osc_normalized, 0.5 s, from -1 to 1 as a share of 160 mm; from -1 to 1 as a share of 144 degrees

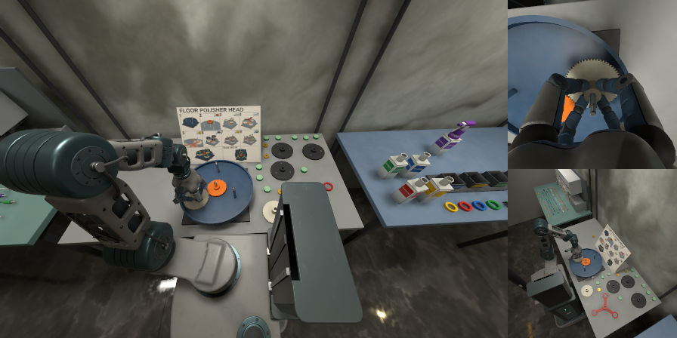R 198 -279 88, 0 0 -100, 69 -73 0, 23, tips 0 -20 157, 21 0 157, 0 21 157, -20 0 157. Base. Head -90 52. Camera -60 87 743, 0 -62 -79, -100 0 0

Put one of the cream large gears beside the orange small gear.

[0.001, -0.005, -0.003, 0.000, 0.000, 0.000, 0.48, 0.000, -0.188, 0.059, 0.255, 0.000, 0.109, -0.013, 0.251, 0.109, -0.239, 0.000, 0.103, 0.000, 0.000, 0.000, 0.000, 0.000]
